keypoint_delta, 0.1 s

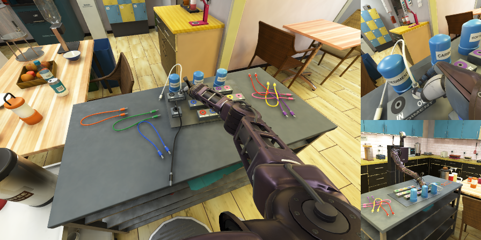R 7 520 658, -71 61 35, 53 14 83, 2, tips 18 30 104, 14 50 105, 5 38 52, -9 35 47, -18 35 42. Base. Head -20 50. Camera 578, 0 76 65, 100 0 0

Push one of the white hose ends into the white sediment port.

R497511498504505501499504493t499528486i505470483m500500500r500500500l500500500 B500500500
